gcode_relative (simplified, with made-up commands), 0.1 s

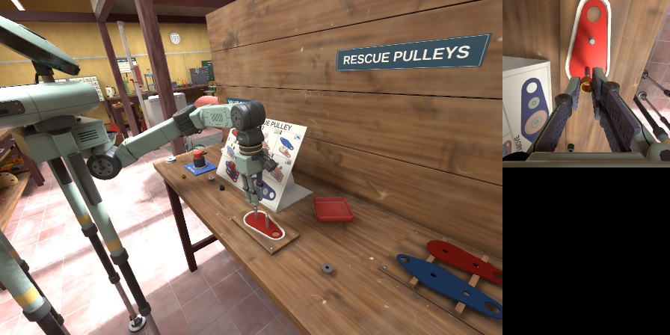R 384 -591 100, 1 0 -100, -98 20 -1, 16. Base. Camera -69 -945 467, 71 56 -42, 59 -80 -8

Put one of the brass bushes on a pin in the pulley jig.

G91 G1 X-0.5 Y0.3 Z-1.2 A0.0 B0.0 C0.0 S11.5
